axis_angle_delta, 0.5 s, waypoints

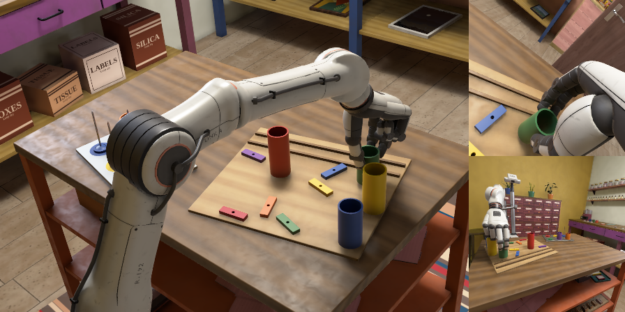R 738 -120 86, 0 0 -100, 99 -12 0, 38, tips 22 37 176, 34 97 178, 9 97 178, -14 60 80, -31 59 72. Base. Camera -312 -599 902, 64 51 -57, 57 -82 -10

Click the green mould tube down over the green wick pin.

position: -1.7 4.6 8.8; rotation: -0.07 0.09 0.99 1.8; gripper: 2.4; thumb: 0.3 3.3 -1.1; index: -0.3 -1.7 -0.5; middle: -0.1 -1.8 -0.7; ring: 0.0 0.0 0.0; little: 0.1 0.0 0.0
base: 0.0 0.0 0.0
